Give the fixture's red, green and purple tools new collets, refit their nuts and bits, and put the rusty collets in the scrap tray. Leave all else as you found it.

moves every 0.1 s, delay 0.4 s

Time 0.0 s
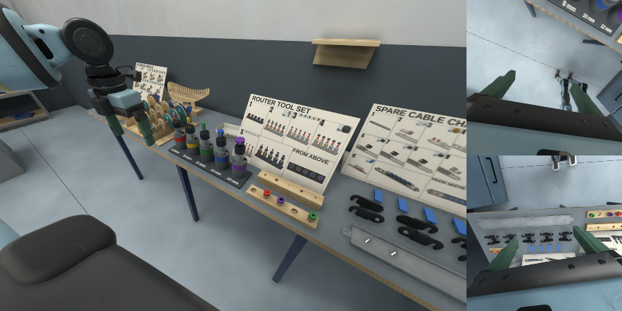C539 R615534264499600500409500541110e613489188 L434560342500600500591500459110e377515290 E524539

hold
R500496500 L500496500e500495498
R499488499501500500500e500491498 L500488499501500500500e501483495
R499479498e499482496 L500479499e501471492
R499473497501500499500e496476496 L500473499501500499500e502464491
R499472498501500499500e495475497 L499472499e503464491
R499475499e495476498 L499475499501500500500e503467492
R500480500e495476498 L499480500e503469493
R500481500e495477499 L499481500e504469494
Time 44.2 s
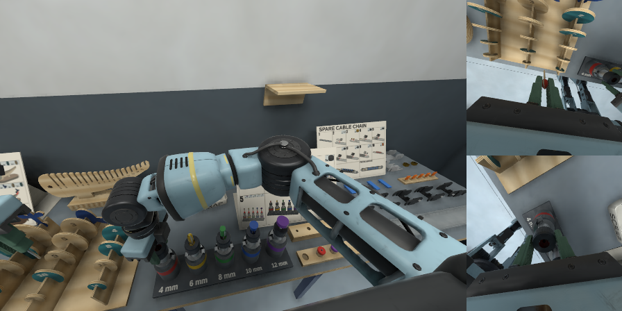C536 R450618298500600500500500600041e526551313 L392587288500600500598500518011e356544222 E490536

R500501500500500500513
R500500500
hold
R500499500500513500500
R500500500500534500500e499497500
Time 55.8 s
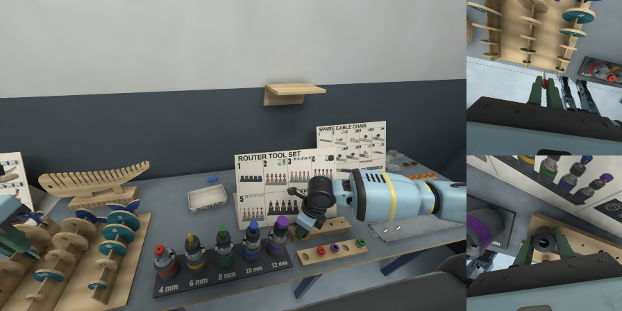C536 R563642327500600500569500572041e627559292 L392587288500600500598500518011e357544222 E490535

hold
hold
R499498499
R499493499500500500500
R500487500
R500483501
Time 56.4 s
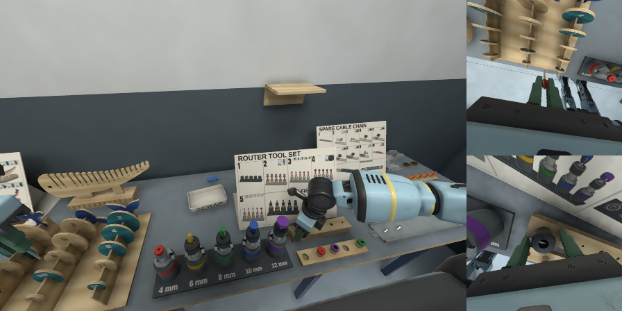C536 R563643327500600501569499572058e627560292 L392586288500600500598500518011e356544221 E490536

R500474500500501500482
R500463499
R500455500500502500500
R499451500499503500500e504482496
R496450498499503500500e501481499
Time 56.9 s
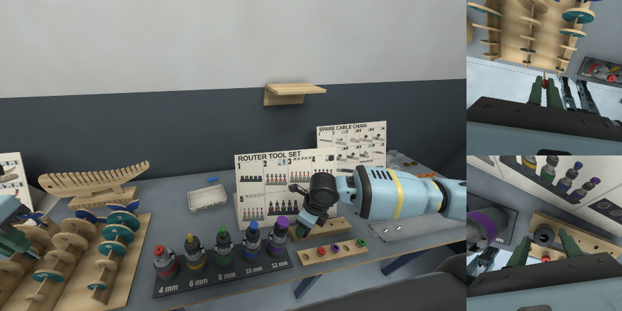C536 R563637327500600501569499572058e628558291 L392586288500600500598500518011e356544221 E490535

R489451497500503500500
R478458495499504500500
R465469492499504500500
R456482489500503500500
R452492488500503500500e467490531
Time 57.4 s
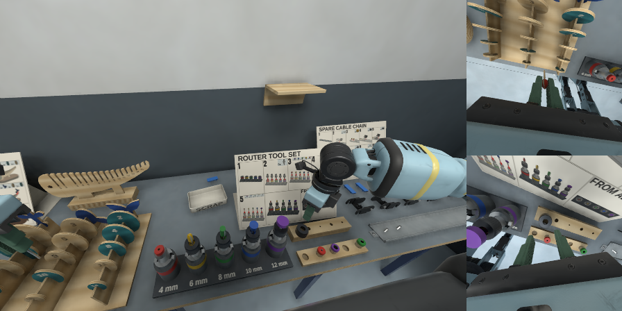C536 R562611326500600501573499568040e630550288 L392586288500600500598500518011e356544221 E490536

R450498488500503500500e462491532
R450499488500503500500e459493530
R449499488499503500500e455495528
R449499488500502500500e453495525
R450500488500502500500e452496522
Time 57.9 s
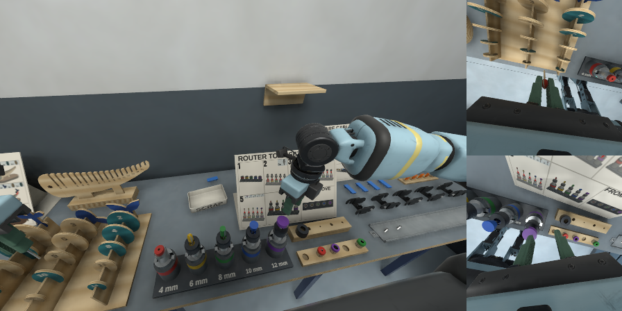C536 R540599321500600501577499563040e618543301 L392586288500600500598500518011e356544221 E490536

R450500488500503501500e451497518
R450500488500503501500e450497514
R450499488500503500500e449497510
R450499488500503500500e448498507
R450500488500503501500e449498503
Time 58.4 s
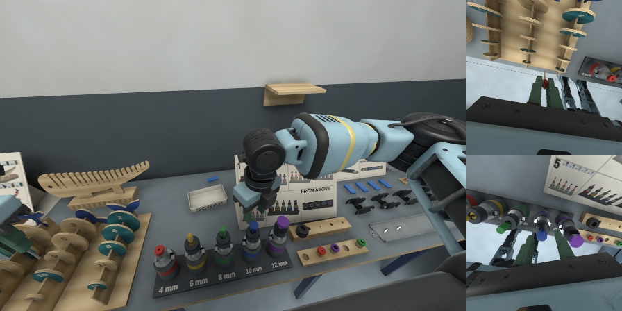C536 R512598313500600500580499559040e593540316 L392587288500600500598500518011e357544221 E490536

R450500488500502501500
R450499488501502501500
R450501488501503500500
R450501488500503500500
R452508489500503501500e454504487
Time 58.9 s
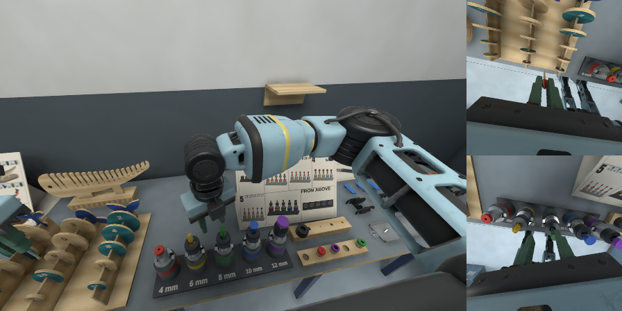C536 R484598306500600500584500555040e564539321 L392586288500600500598500518011e357544221 E490536

R457519490500503501500e459509486
R468525493500503501500e469514489 L500500500
R484527497501503500500
R495521499
R499509500500500501500
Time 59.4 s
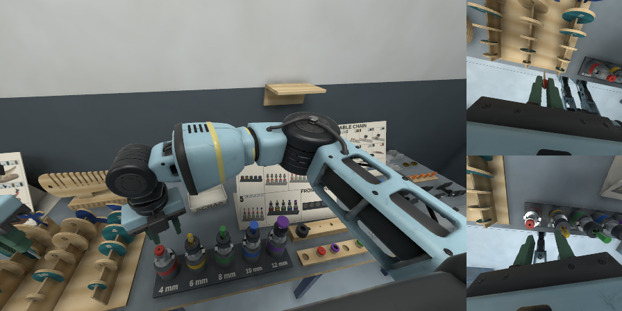C536 R457601300500600500587500550040e536540316 L392586288500600500598500518011e357544222 E490536

hold
hold
hold
R500506501
R500511502
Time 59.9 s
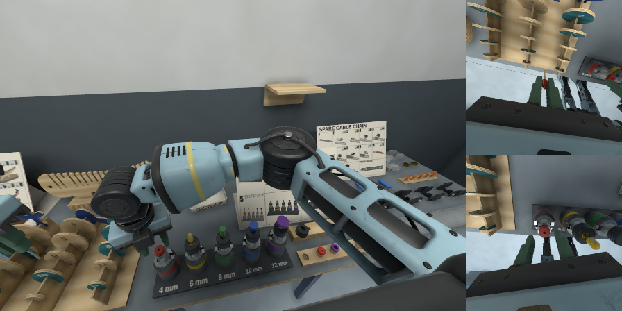C536 R450610298500600500588500547040e526546313 L392586288500600500598500518011e356544221 E490536

R500513501
R500512500
R500508500
hold
hold
